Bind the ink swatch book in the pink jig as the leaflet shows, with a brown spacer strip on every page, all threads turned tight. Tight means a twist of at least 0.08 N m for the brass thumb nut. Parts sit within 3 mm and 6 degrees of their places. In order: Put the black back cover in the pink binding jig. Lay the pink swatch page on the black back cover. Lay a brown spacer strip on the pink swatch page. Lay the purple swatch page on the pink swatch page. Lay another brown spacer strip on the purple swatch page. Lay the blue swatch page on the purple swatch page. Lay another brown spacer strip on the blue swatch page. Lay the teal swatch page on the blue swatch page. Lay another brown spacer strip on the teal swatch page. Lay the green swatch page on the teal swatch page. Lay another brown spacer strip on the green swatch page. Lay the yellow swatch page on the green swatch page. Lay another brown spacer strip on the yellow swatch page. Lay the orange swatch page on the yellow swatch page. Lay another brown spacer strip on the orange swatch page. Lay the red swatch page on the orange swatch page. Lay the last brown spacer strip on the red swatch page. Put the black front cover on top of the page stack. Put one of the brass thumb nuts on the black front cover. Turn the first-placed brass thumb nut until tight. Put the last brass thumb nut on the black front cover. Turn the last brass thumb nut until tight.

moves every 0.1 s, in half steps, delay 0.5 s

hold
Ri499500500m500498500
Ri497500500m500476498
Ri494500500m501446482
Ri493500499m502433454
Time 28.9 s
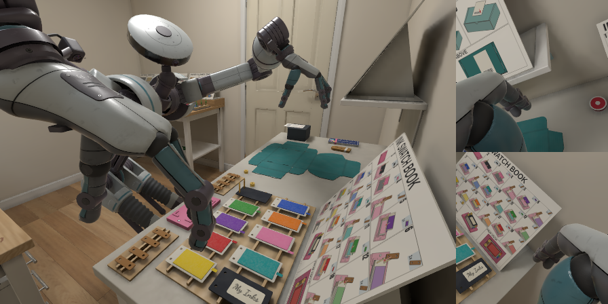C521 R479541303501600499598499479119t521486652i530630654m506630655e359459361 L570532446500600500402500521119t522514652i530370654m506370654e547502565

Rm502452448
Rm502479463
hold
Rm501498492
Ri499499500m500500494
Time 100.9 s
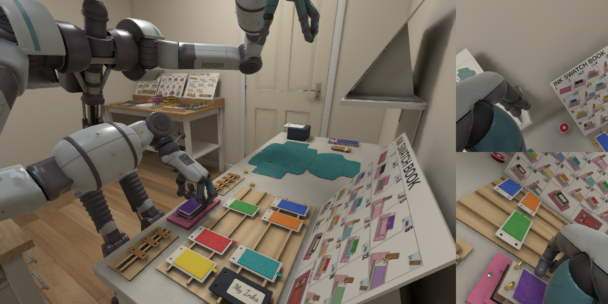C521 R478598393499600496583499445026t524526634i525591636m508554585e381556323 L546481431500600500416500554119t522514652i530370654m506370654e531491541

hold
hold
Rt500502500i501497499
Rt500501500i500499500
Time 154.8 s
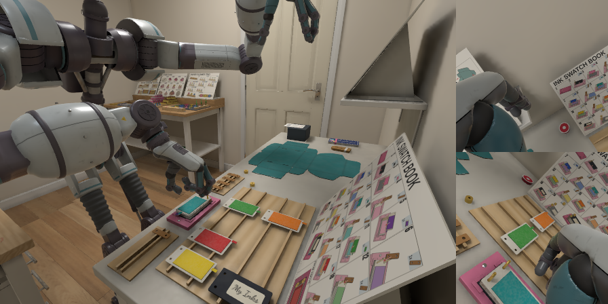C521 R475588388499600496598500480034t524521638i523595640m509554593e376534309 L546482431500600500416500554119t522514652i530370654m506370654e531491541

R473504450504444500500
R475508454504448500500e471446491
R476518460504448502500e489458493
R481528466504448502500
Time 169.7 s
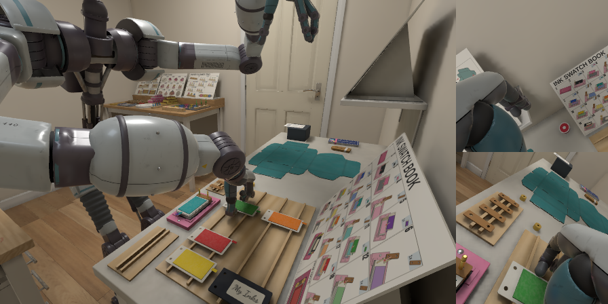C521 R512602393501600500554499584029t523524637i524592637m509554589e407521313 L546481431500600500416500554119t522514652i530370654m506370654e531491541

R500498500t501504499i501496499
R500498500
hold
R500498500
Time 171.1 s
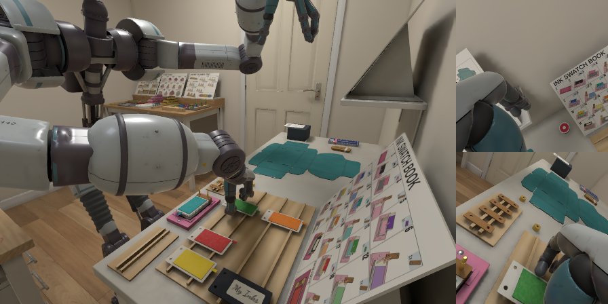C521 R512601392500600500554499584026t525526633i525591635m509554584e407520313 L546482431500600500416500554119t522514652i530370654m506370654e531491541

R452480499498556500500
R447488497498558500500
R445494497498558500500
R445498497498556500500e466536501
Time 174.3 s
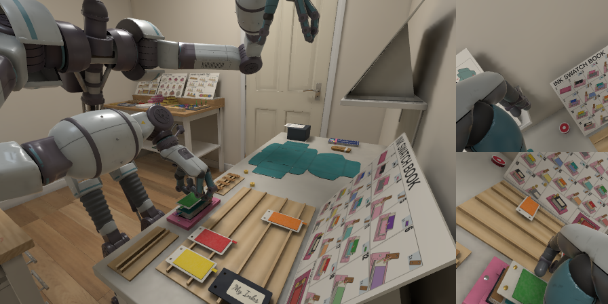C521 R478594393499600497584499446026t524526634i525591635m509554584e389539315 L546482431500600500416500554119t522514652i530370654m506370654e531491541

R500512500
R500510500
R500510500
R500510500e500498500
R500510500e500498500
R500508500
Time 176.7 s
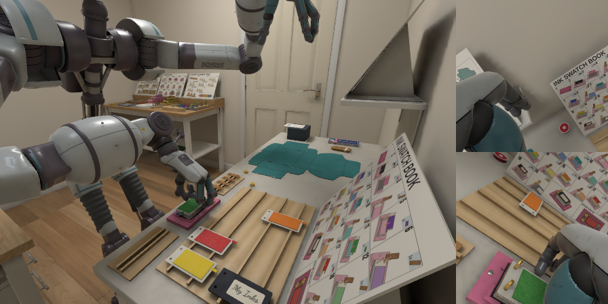C521 R478598393499600498584500446034t523521638i524596640m509554589e388541315 L546481431500600500416500554119t522514652i530370654m506370654e531491541

R507460511502470500500e498460478
R512462523502454500500e497450474
R519470532502446500500e504456480
R522480542502444500500e511466487
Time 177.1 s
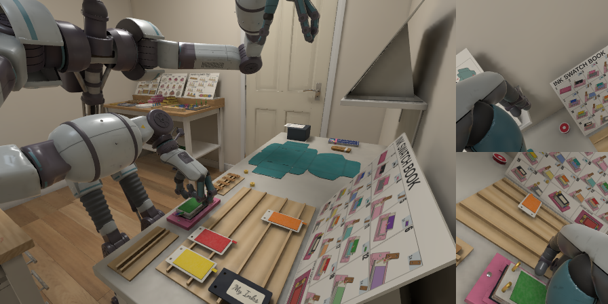C521 R478596393499600498584500446034t523521639i524596640m509554593e388540315 L546481431500600500416500554119t522514652i530370654m506370654e531491541

R525490546502444500500e517470492
R527494550504444500500
R527498550504444500500
R527500550504444500500
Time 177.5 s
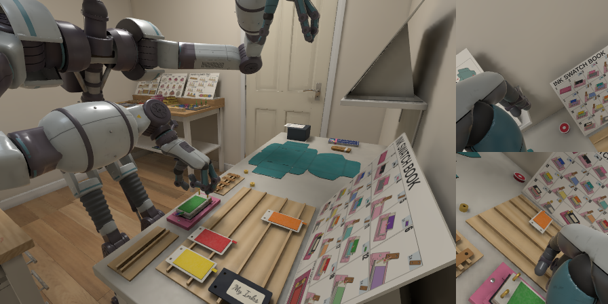C521 R480588396499600498594500467034t524521639i524596640m509554593e388533312 L546481431500600500416500554119t522514652i530370654m506370654e531491541

R527502550504444500500e538468502
R527506548504444500500e545464504
R525510548504446502500
R522522542504446502500
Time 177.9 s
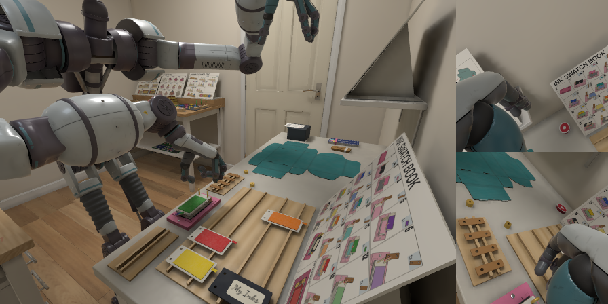C521 R485586406500600498600501507034t524521639i524596640m509554593e392527310 L547481431500600500416500554119t522514652i530370654m506370654e531491541

R519530534504448500500
R512536523504454500500
R505534512502464500500
R502524504502476500500e521482506
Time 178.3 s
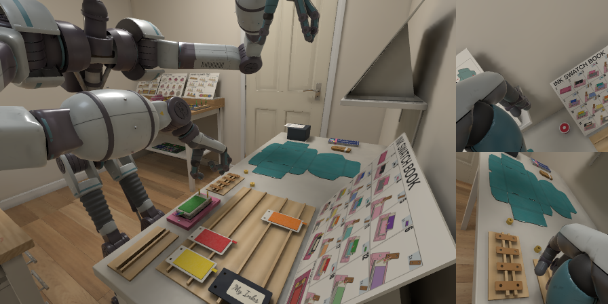C521 R491587416500600498589501546034t524521639i524596640m509554593e401521311 L546481431500600500416500554119t522514652i530370654m506370654e531491541

Re510488503
hold
hold
hold
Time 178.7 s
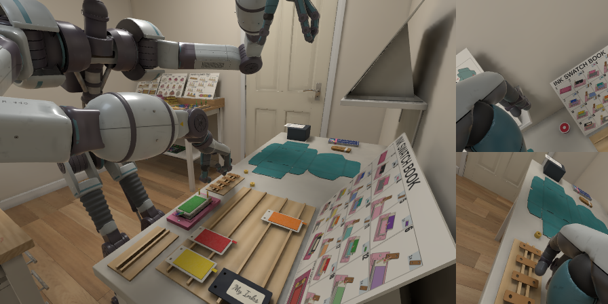C521 R494593423500600499567501574034t524521639i524596640m509554593e410516313 L547482431500600500416500554119t522514652i530370654m506370654e531491541

hold
R500504502t500502497i500498497
R498508502t501505495i501495495
R496510502
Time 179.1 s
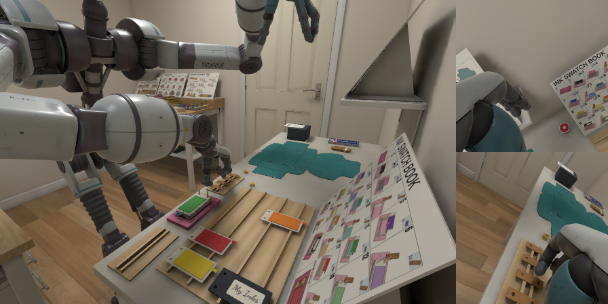C521 R494595423500600500562500579034t524521639i524596640m509554593e413514314 L546482431500600500416500554119t522514652i530370654m506370654e531491541

R498508500t500503497i501496498
R500508500t500502499i501496500
R500508500i501495500
R500508500t500502500i500495500
R500508500t500504500i500495500
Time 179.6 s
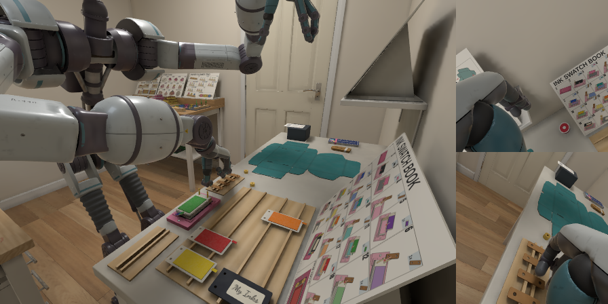C521 R494597423500600500562500579028t524524635i524592636m509554593e413514314 L546482431500600500416500554119t522514652i530370654m506370654e531491541

R500508500t500505500i500495500
R500508500i501495500
R500508500t500503500i501495500
R500508500t500503500i501495500
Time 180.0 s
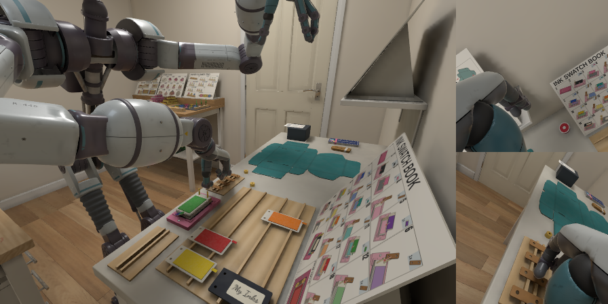C521 R494598423500600500562500579023t524527633i525587635m509554593e413516314 L546481431500600500416500554119t522514652i530370654m506370654e531491541

R500508500t500503500i500495500
R500508500t500504500i500495500
R500508500t500504500i501495500
R500506500t500504500i501495500
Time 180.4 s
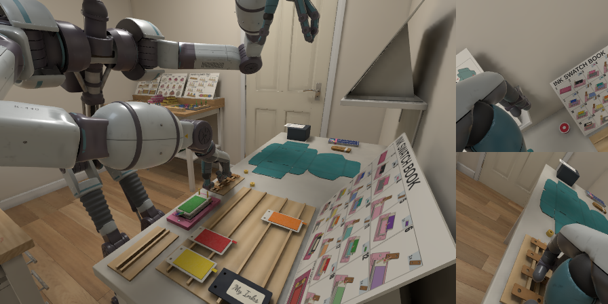C521 R494600423500600500562500579015t524532633i526580635m509554593e412517314 L546481431500600500416500554119t522514652i530370654m506370654e531491541

Rt500504500i501495500
Rt500504500i500495500
Rt500505500i500495500
R500498500t500501499i500499499
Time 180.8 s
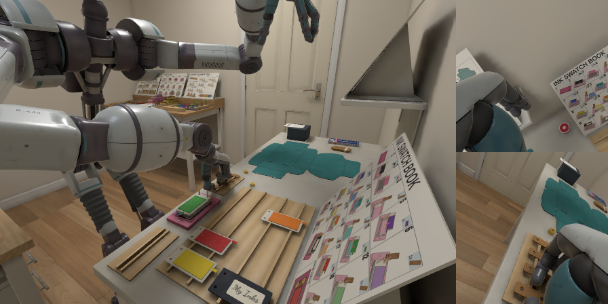C521 R494602423500600500562500579008t524536633i527574635m509554593e412518315 L546481431500600500416500554119t522514652i530370654m506370654e531491541

R500498500t501504497i501497497m500500497
R500496500t501506496i501495496m500499496
R500490500
R500484500t501507497i501494497m500500496
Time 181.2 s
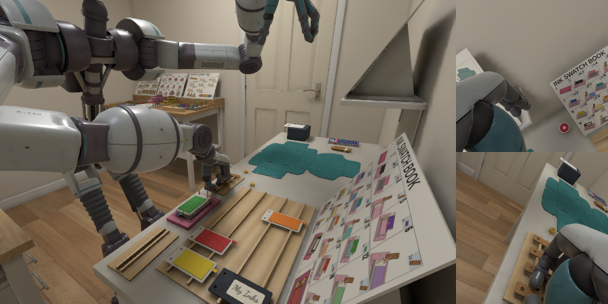C521 R494602423500600500562500579003t524539634i527569636m509554593e412518315 L546481431500600500416500554119t522514652i530370654m506370654e531491541

R500470496500498502500m500500496
R499456490m500500496
R497448470m500500496
R493450450e467452471
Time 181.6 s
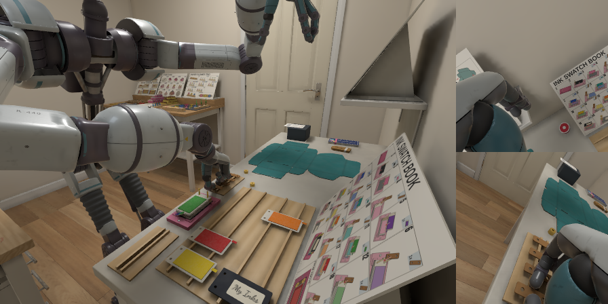C521 R494601423500600500562500579002t524539634i527569635m509554590e412518315 L547482431500600500416500554119t522514652i530370654m506370654e531491541

R490464437m500500496e457456470
R489480433500498500500e453468472
R490496437m500501497e456482478
R493504446e464488483
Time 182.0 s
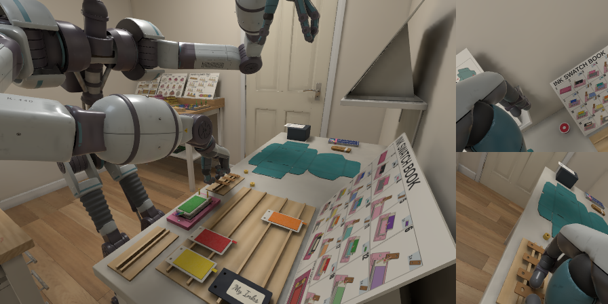C521 R493594422499600500561500579002t524539634i527569635m509554585e412514314 L547481431500600500416500554119t522514652i530370654m506370654e531491541

R496510462
R498512476m500501498
R499508486
hold
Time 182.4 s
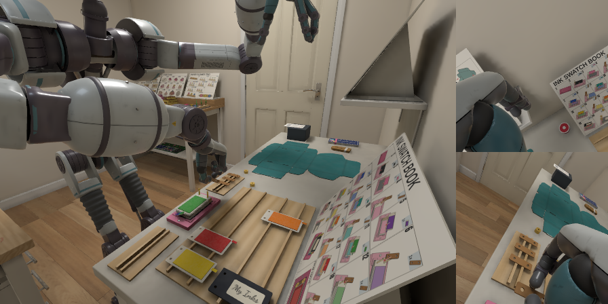C521 R491587409500600500561500580002t524539634i527569635m509554581e403506308 L546482431500600500416500554119t522514652i530370654m506370654e531491541

hold
hold
R482504506498500500500
R469506509496498500500
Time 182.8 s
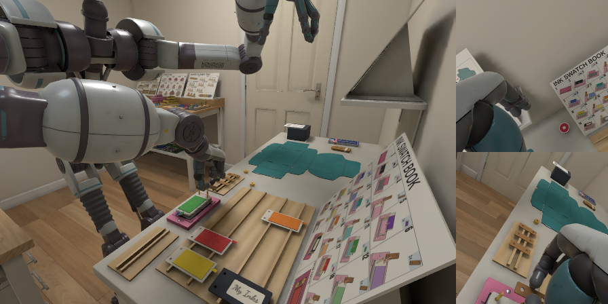C521 R490589401500600500560500580003t524539634i527569635m509555579e397505305 L546481431500600500416500554119t522514652i530370654m506370654e531491541

R471508509496498500500
R482506506
R494508503498500500500
R500508502
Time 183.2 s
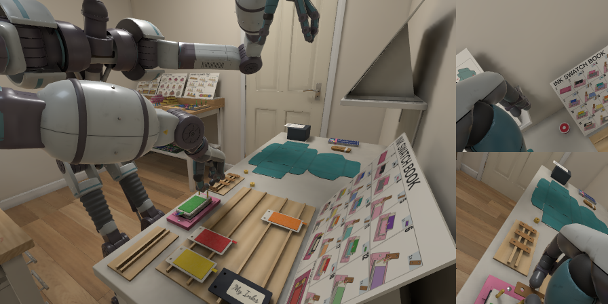C521 R490590401499600500561501580003t524539634i527569635m509556578e397505305 L546481431500600500416500554119t522514652i530370654m506370654e531491541

R502508500
R500508500
hold
hold
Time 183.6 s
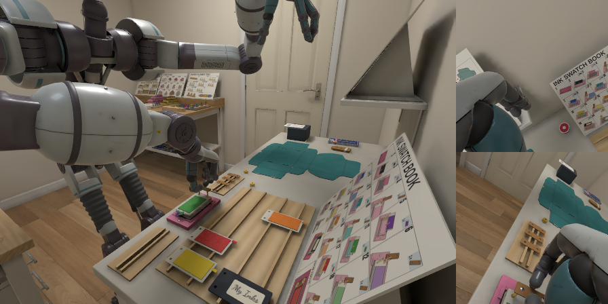C521 R485591402499600498560502580003t524539634i527569635m509556578e395505304 L546481431500600500416500554119t522514652i530370654m506370654e531491541

hold
R500502498
hold
R502502500
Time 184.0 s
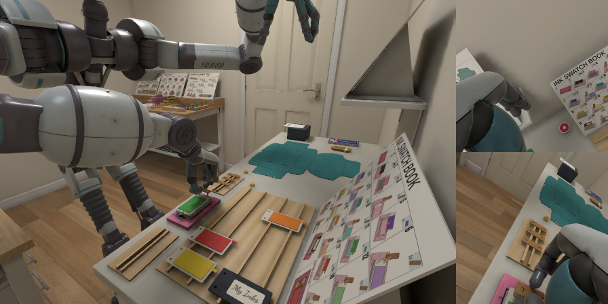C521 R485593403499600497560503580003t524539634i527569635m509556578e395506305 L547482431500600500416500554119t522514652i530370654m506370654e531491541

R502502502
hold
R498502502
R498502500
R500504498
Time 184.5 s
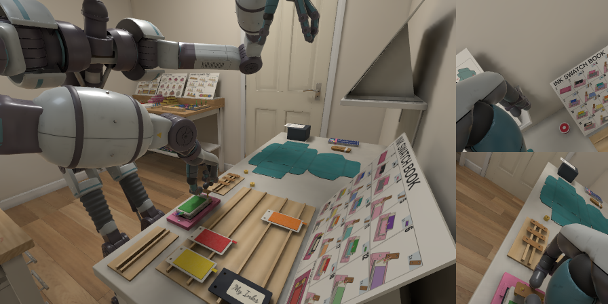C521 R485593402499600497560503580003t524539634i527569635m509556578e395507305 L546482431500600500416500554119t522514652i530370654m506370654e531491541

R500504498
R500506500
hold
hold
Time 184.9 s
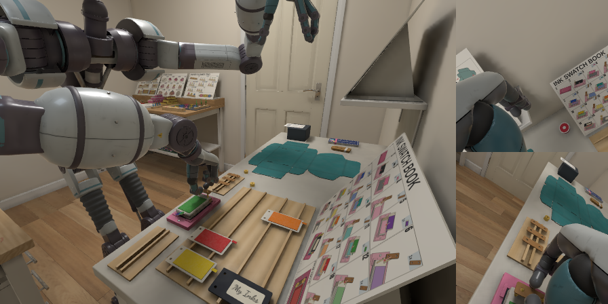C521 R485594403499600497560503580003t524539634i527569635m509556578e395507305 L547482431500600500416500554119t522514652i530370654m506370654e531491541

hold
R500504500
R500510500
R500514500
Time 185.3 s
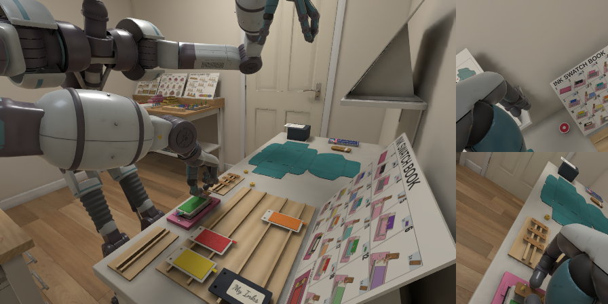C521 R485595402499600497560503580003t524539634i527569635m509556578e395507305 L546481431500600500416500554119t522514652i530370654m506370654e531491541

R500512500
hold
R500502500
hold
hold
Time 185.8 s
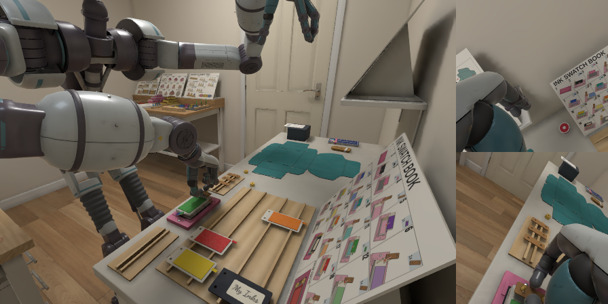C521 R485595402499600497560503580003t524539634i527569635m509556578e395508305 L546481431500600500416500554119t522514652i530370654m506370654e531491541

Rt500504499i500497499
Rt501500500i500499500
R500498500t500499500i500501500
Re506492501
Rt500498500i500502500
